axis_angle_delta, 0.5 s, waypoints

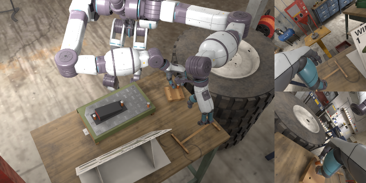R 424 410 52, 26 23 -94, -49 87 8, 15, tips 21 33 153, 23 83 154, 9 54 93. L 707 506 205, -13 -12 -98, -72 -67 17, 68, tips 22 -13 153, 33 -102 155, 9 -102 154. Base. Camera 1430 373 1255, -60 -12 -79, -19 98 0

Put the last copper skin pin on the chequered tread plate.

right position: 0.0 0.0 0.0; gripper: 0.4; thumb: 0.0 0.7 0.0; index: 0.0 -0.7 0.0; middle: 0.0 0.0 0.0
left position: 0.0 0.0 0.0; gripper: 6.9; thumb: 0.0 0.0 0.0; index: 0.0 0.0 0.0; middle: 0.0 0.0 0.0
base: 0.0 0.0 0.0
